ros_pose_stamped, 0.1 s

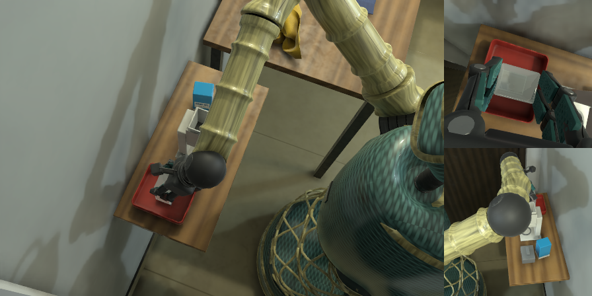R 609 156 111, 45 0 -89, 0 -100 0, 55. Camera 402 462 1193, 9 -38 -92, -93 -35 5
pose: {position: {x: 0.6088, y: 0.1555, z: 0.1106}, orientation: {x: -0.973, y: 0.000, z: -0.230, w: 0.002}}
gripper: {position: 0.0549}

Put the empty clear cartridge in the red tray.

pose: {position: {x: 0.6088, y: 0.1544, z: 0.1105}, orientation: {x: -0.973, y: 0.000, z: -0.230, w: 0.002}}
gripper: {position: 0.0771}
